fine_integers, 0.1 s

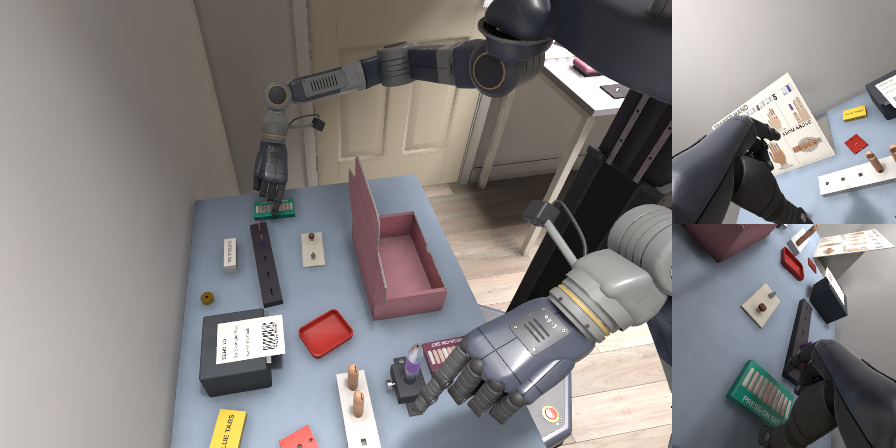R 505 -414 42, 23 -7 -97, 29 96 0, 51, tips 15 2 125, 15 92 126, 6 43 74, -10 41 66, -21 39 59. L 464 222 269, 27 0 -96, -96 0 -27, 72, tips 15 12 123, 15 -106 124, 6 -43 74, -10 -40 66, -21 -39 60. Base. Camera 663 337 723, -27 -64 -72, -91 41 -2
50545,-41360,4167,4294,28659,-488,5073,1523,202,12455,1514,9217,12577,601,4332,7438,-967,4064,6645,-2118,3929,5942,46426,22164,26943,-20744,20769,-2795,7176,1513,1229,12299,1528,-10559,12374,617,-4335,7449,-973,-3981,6590,-2118,-3936,5961,0,0,0

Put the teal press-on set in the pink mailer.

50545,-41356,3905,4295,28658,-488,5088,1528,153,12494,1518,9214,12580,601,4331,7502,-972,4080,6647,-2064,3926,5942,46439,22174,26936,-20743,20762,-2816,7171,1505,1199,12309,1537,-10569,12406,612,-4314,7455,-978,-4003,6590,-2065,-3854,5987,-3,0,1
